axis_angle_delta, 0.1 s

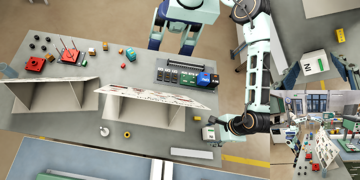R 693 178 53, 0 -1 -100, -100 -8 0, 78. Base. Camera 848 -194 778, -39 -1 -92, -16 98 5

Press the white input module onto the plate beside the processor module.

position: -0.1 0.0 -0.3
base: 0.0 0.0 0.0
